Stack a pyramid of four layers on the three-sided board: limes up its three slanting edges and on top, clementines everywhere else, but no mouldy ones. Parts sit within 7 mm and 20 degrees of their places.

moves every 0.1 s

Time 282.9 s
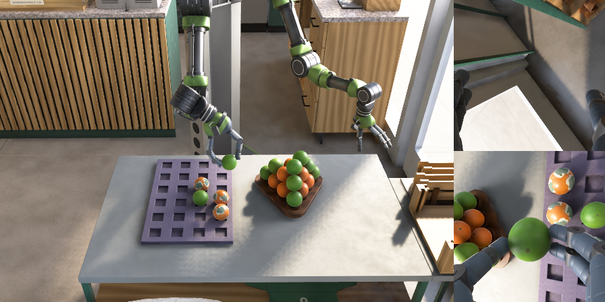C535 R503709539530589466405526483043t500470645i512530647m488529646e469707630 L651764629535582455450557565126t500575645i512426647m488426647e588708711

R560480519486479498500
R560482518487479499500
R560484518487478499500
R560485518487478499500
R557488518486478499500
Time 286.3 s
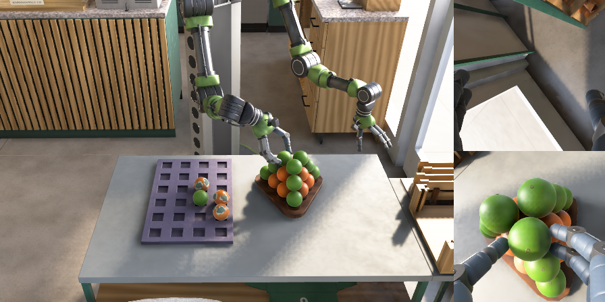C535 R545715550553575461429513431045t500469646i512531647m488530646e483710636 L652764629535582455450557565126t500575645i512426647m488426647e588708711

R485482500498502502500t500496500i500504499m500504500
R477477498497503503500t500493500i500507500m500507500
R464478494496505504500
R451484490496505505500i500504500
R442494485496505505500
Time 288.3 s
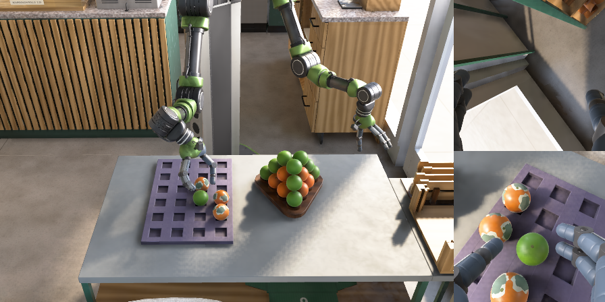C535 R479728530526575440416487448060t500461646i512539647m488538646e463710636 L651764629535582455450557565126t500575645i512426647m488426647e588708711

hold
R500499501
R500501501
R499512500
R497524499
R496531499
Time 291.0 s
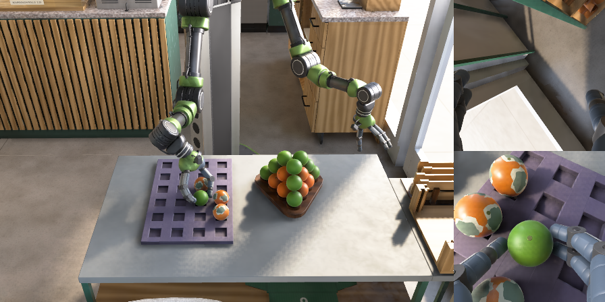C535 R477741529525575439416486448047t500467646i512531647m488532647e463711638 L651764629535582455450557565126t500575645i512426647m488426647e588708711

Rt500507498i500496499m500495499
Rt500509498
R502494502i500495499
R504485502501501500500t500507499
R510473504502501500500t500506499m500494499
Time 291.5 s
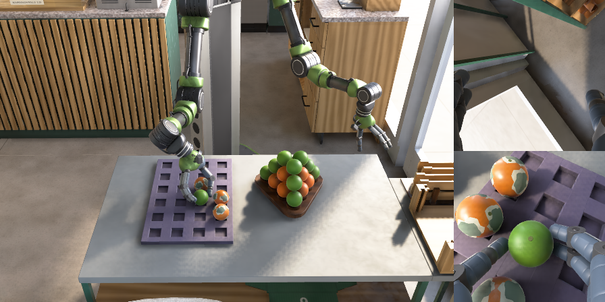C535 R477740529525575439415486448045t500469645i512531647m488531646e463711638 L651764629535582455450557565126t500575645i512426647m488426647e588708711

R517462505503502500500
R527455507504503499500
R537451509504503499500
R545450511504503499500
R552452512504503499500
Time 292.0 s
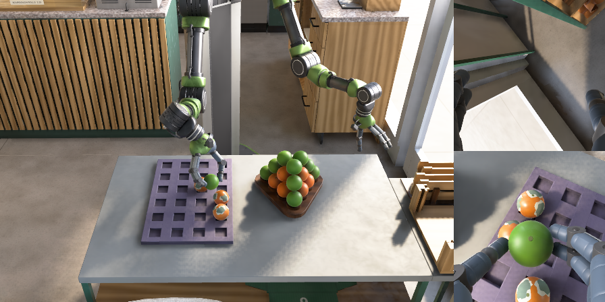C535 R486725531523578442414489451045t500469645i512531647m488531646e467710635 L651764629535582455450557565126t500575645i512426647m488426647e588708711

R556455513504503499500
R558458514504503499500
R559460514505503499500
R560463514505503499500
R561464514505503499500
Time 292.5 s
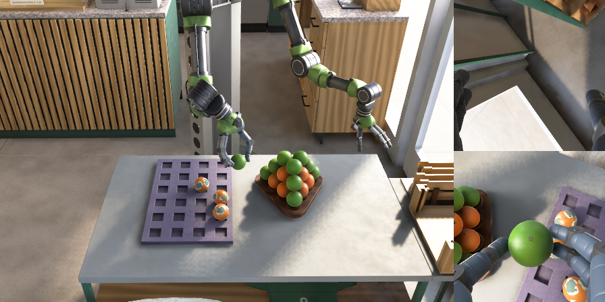C535 R508709535521581446411493454045t500469645i512531647m488531646e476707630 L651764629535582455450557565126t500575645i512426647m488426647e588708711

R562465515504503498500
R563466515504503498500
R564469515504503498500
R563472515504503499500
R561478515504503499500
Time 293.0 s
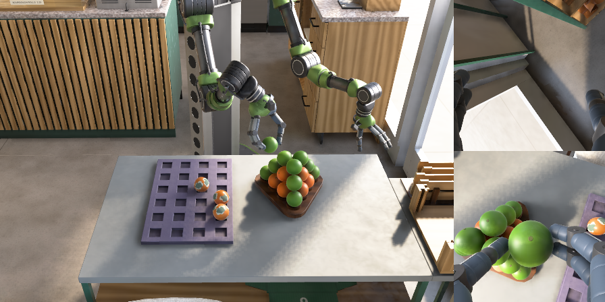C535 R536695541520584451409497458045t500469645i512531647m488531646e488702625 L651764629535582455450557565126t500575645i512426647m488426647e588708711

R555485513504503499500
R546493512504502499500
R533498509503502499500
R519499506
R508499503
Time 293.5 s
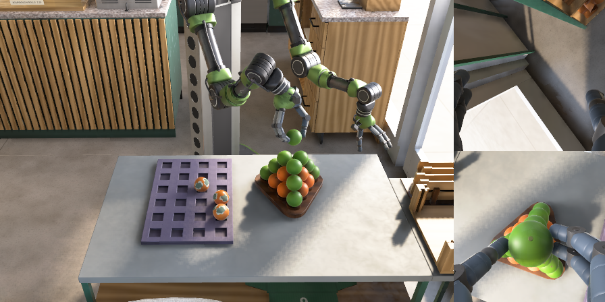C535 R553692545519587454408500461045t500469645i512531647m488531646e497698624 L652764629535582455450557565126t500575645i512426647m488426647e588709711

hold
hold
hold
R500513501
R501527501
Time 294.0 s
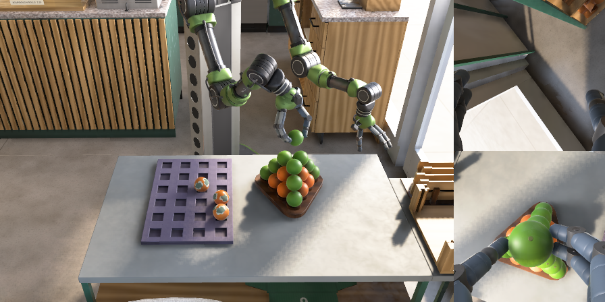C535 R554692545520587454408500461045t500469645i512531647m488531646e498698625 L651764629535582455450557565126t500575645i512426647m488426647e588708711

R500535501
R500532501
R499524501
R500515501
R500508501
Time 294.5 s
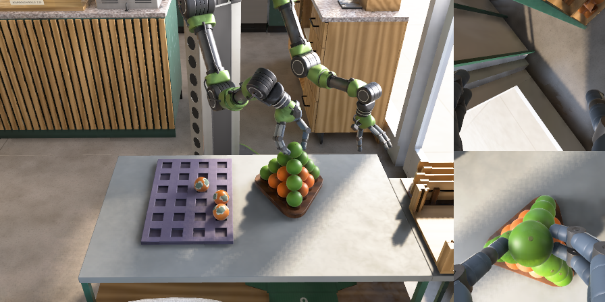C535 R554705545520587454408500461045t500469645i512531647m488531646e495702629 L652764629535582455450557565126t500575645i512426647m488426647e588708711

R500503501
hold
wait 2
R499498501t500504499i500496499m500496499
R499497501t500501500i500499500m500499500
R499492502t500499500i500501500m500501500
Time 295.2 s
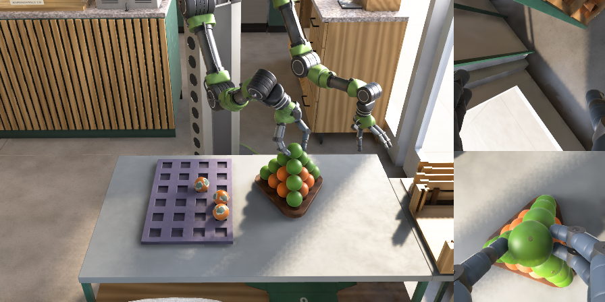C535 R554705545520587454408500461045t500469645i512531647m488531646e495703630 L652764629535582455450557565126t500575645i512426647m488426647e588708711

R499487504t500498500i500502500m500502500
R497478507499500500500t500497500i500504500m500504500
R495469511497500499500t500496500i500505500m500505500
R489460519495500498500t500488500i500512500m500512500
R484455527494500496500t500486500i500514500m500513500
